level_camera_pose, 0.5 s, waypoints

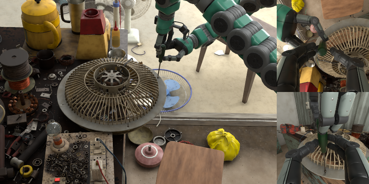R 123 982 1293, -77 -1 -63, -63 -6 77, 18, tips 0 -17 145, 12 17 147, -12 18 146. L 118 936 1287, -3 100 6, -45 4 -89, 33, tips 0 26 146, 12 -25 146, -12 -25 147. Camera 1163, 2 67 74, 100 -3 0
R531745573423499437437494577018t500500500i500500500m500500500 L530734572497600506455504411033t500500500i500500500m500500500

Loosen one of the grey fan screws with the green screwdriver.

R531745573423499436436495577003t500515494i500487495m500489496 L529734572498600504400498497033t500501500i500499500
